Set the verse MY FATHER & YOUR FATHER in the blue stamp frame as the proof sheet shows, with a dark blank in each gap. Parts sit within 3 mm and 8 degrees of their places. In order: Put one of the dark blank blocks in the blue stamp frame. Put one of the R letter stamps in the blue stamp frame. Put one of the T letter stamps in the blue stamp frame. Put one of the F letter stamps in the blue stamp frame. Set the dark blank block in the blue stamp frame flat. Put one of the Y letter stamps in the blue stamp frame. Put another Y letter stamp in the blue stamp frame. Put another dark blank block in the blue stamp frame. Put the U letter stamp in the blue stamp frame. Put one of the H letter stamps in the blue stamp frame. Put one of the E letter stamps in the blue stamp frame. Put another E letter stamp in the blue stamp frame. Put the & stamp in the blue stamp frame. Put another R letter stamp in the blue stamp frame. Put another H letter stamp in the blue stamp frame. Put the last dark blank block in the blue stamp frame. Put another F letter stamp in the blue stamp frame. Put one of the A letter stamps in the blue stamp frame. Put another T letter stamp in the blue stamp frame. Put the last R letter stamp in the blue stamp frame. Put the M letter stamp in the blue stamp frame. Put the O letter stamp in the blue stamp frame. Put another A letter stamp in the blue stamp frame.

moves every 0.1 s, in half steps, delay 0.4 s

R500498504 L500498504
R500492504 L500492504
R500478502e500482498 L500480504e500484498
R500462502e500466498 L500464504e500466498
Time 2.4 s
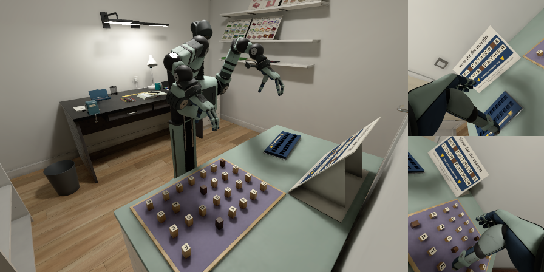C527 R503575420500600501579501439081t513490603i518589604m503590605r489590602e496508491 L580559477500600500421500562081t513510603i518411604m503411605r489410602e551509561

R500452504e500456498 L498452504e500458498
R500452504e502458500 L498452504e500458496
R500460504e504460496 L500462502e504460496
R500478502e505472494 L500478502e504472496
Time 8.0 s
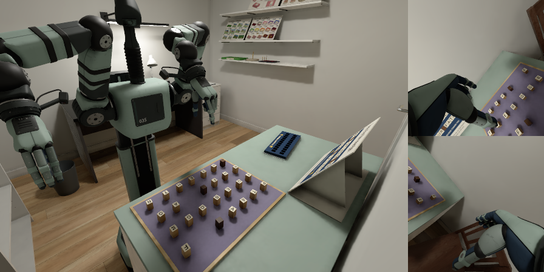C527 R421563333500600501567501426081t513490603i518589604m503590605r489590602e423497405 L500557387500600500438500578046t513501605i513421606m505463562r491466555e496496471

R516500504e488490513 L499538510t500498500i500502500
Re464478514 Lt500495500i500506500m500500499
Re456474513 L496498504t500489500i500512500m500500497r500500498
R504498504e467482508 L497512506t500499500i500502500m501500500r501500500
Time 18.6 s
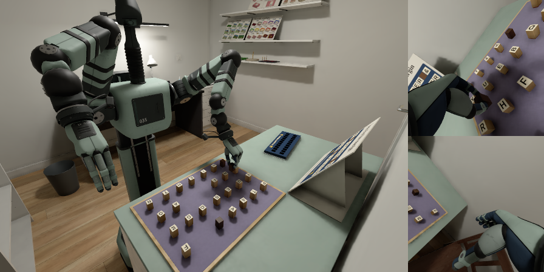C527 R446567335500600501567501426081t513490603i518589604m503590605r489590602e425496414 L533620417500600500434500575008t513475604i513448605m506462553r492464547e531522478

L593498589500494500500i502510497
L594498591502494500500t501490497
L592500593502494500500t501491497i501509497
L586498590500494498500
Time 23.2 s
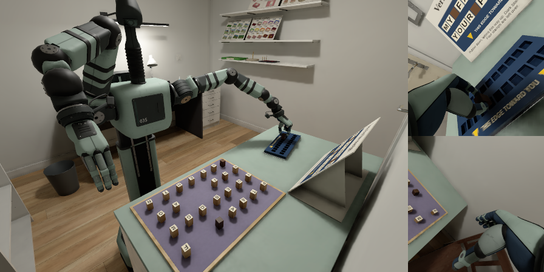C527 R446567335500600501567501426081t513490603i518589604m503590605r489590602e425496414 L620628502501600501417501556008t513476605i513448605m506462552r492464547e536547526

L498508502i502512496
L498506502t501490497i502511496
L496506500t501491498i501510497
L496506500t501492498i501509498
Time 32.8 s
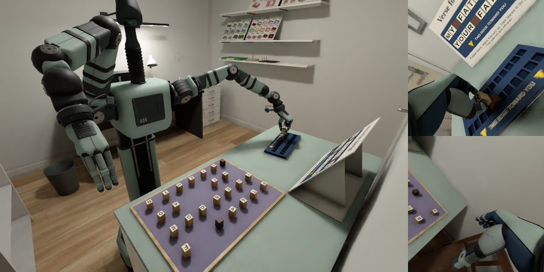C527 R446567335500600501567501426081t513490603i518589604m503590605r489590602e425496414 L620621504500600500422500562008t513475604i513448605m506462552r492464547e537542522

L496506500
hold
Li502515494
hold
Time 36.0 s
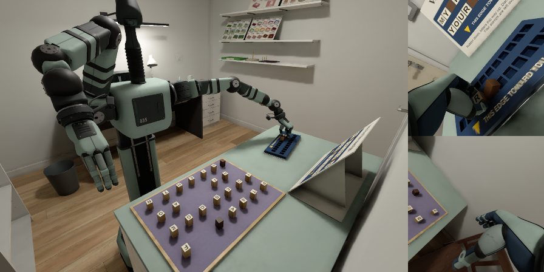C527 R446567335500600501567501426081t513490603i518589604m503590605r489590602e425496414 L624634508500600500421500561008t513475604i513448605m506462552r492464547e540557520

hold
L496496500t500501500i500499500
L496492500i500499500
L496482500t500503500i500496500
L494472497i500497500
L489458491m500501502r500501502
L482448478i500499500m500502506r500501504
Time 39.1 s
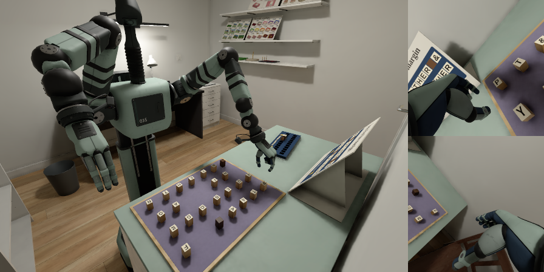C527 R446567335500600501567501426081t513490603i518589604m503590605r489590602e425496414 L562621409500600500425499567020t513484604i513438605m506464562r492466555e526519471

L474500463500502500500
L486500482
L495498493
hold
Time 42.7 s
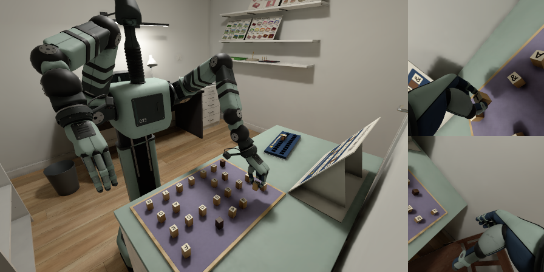C527 R446567335500600501567501426081t513490603i518589604m503590605r489590602e425496414 L551623391500600500426500567006t513474604i513447605m505464556r492466550e519523454

L566498594500498500500
L566498594500498500500
L568498594500496500500
L566498592
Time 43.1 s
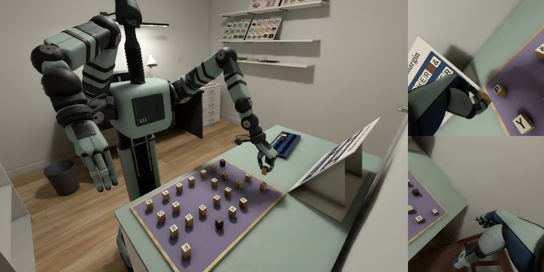C527 R446567335500600501567501426081t513490603i518589604m503590605r489590602e425496414 L565620410500600500425500566006t513474604i513447605m505464554r492465548e526519470

L564498592500498500500
L564498594500498500500
L566500594
L566498592500498500500
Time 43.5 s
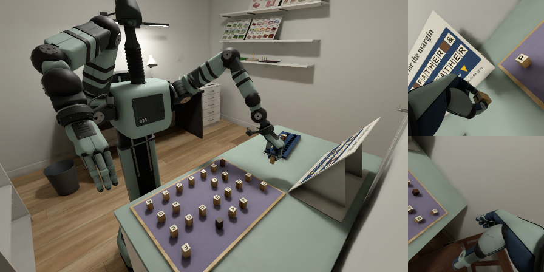C527 R446567335500600501567501426081t513490603i518589604m503590605r489590602e425496414 L579620429500600500424500565007t513474604i513447605m505463553r492465548e531520486

L566498592
L566498592500498500500
L564498592500496500500
L566498594
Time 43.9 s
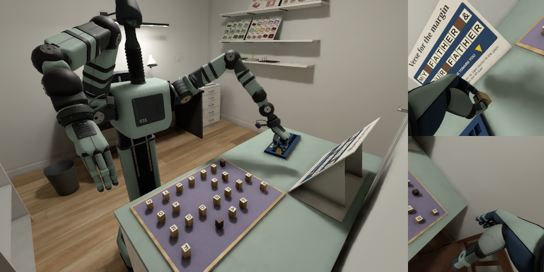C527 R446567335500600501567501426081t513490603i518589604m503590605r489590602e425496414 L594620449500600500423500564007t513474604i513447605m505463553r492465548e534524499

L564500592500498498500
L562502590500498498500
L552506572
L540512555
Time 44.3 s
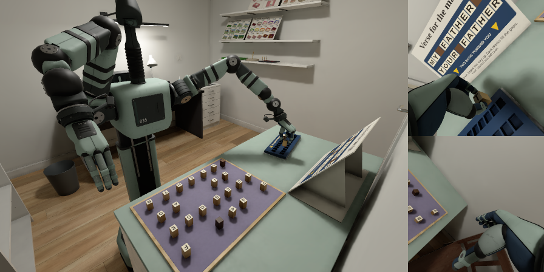C527 R446567335500600501567501426081t513490603i518589604m503590605r489590602e425496414 L608620469500600500422500562007t513474604i513447605m505463553r492465548e536530507

L522526535
L506538515500498498500
L498532504
L496520500
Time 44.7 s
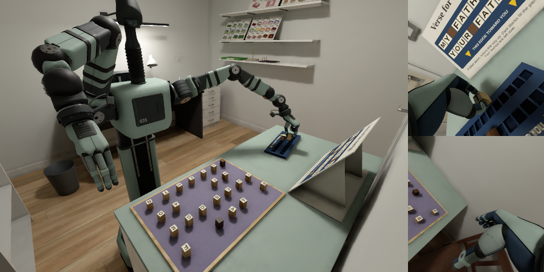C527 R446567335500600501567501426081t513490603i518589604m503590605r489590602e425496414 L622621487500600500421500561007t513474604i513447605m505463553r492465548e540541512

hold
L496500500500500500500
hold
hold
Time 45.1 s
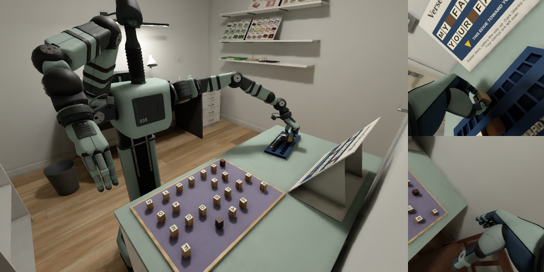C527 R446567335500600501567501426081t513490603i518589604m503590605r489590602e425496414 L625628491500600500421500561007t513474604i513447605m505463553r492465548e541549512

hold
hold
L496496498
L494496497
L494496497
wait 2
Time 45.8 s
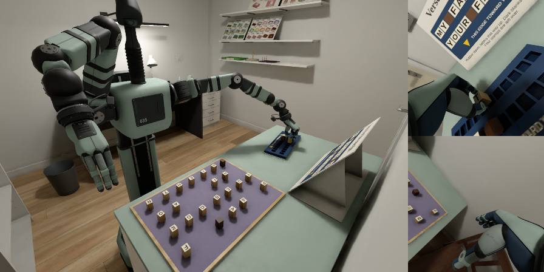C527 R446567335500600501567501426081t513490603i518589604m503590605r489590602e425496414 L625629491500600500421500561007t513474604i513447605m505463553r492465548e542550512

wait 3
L496498502500498500500t500486495m500499500r500499499
L496502502500492498500
L496506502500490498500
L496506500
L496506500
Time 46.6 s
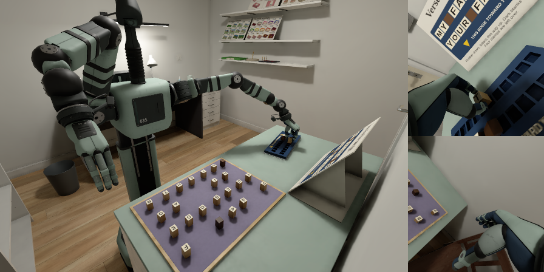C527 R446567335500600501567501426081t513490603i518589604m503590605r489590602e425496414 L625629491500600500421500561007t513474604i513447605m505463553r492465547e542550512

L496506500
L496508502
L496508502
L498506500
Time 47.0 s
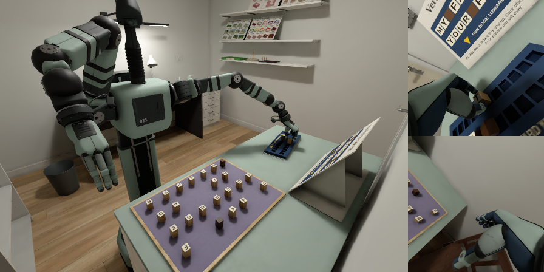C527 R446567335500600501567501426081t513490603i518589604m503590605r489590602e425496414 L625631491501600500418500557007t512474604i513447605m505462553r492464547e542549512

L498506500
L496504500
L496502502
hold
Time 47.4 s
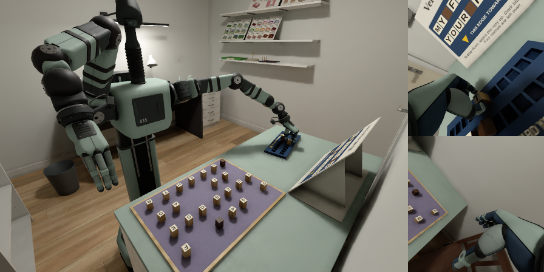C527 R446567335500600501567501426081t513490603i518589604m503590605r489590602e425496414 L624633491501600500418501557007t512474604i513447605m505462553r492464547e542551512

L498498502
hold
hold
L498500500t501493498i501507498
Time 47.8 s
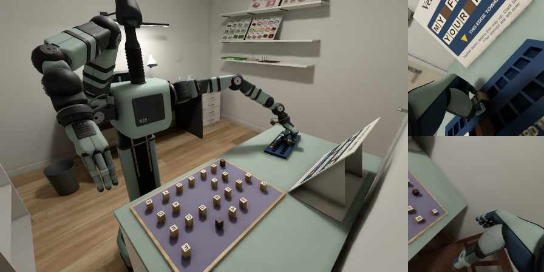C527 R446567335500600501567501426081t513490603i518589604m503590605r489590602e425496414 L624634491501600500418501557007t512474604i513447605m505462553r492464547e542552512

Lt499500500i500501500
Lt500501500i500499500
Li500499500
L496496502i500499500
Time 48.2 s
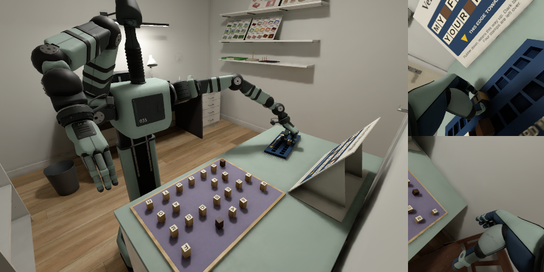C527 R446567335500600501567501426081t513490603i518589604m503590605r489590602e425496414 L624634491501600500418501557007t512474604i513447605m505462553r492464547e542552511

L496492500t500501500i500499500
L496482500t500502500i500497500
L494472499
L487458492t500502500m500501502r500501502
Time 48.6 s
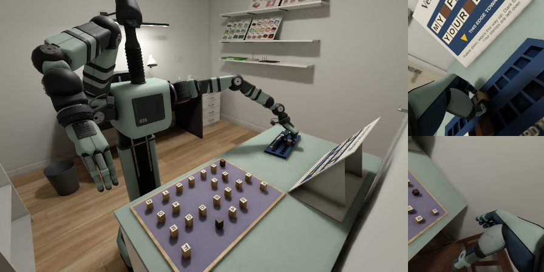C527 R446567335500600501567501426081t513490603i518589604m503590605r489590602e425496414 L625634491501600500418500557010t512476604i513445605m505462553r492464547e542553511

L476448483t501503500i500499500m500501505r500502505
L454450465500502500500t501505500i500496500m500502506r500502505e481434512
L431460450500504500500m500501506r500501505
L414474440500506500500m500500504r500501504
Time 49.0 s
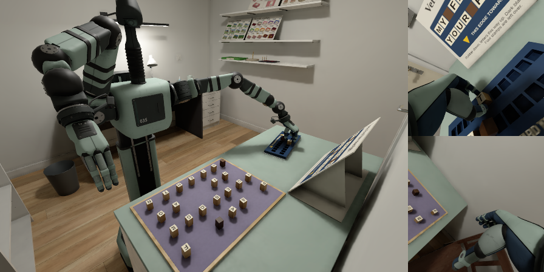C527 R446567335500600501567501426081t513490603i518589604m503590605r489590602e425496414 L624631491501600500418501557013t511478604i513442605m505462553r492464547e542550512

L408488437502506500500m500499503r500500503
L407498433502506500500
L407498429500506500500m500500501
L407498431500506502500
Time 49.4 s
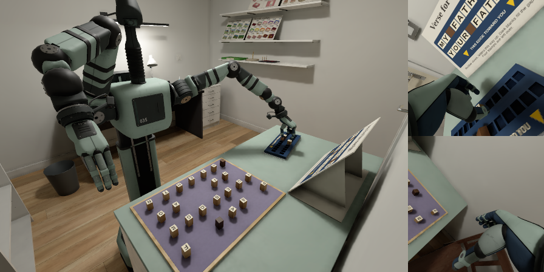C527 R446567335500600501567501426081t513490603i518589604m503590605r489590602e425496414 L614622482501600500419501558018t512482604i513439605m505464560r492466553e537536514

L407498431500508502500
L405498431500508500500
L407498431500506500500e491478471
L405498429500506500500
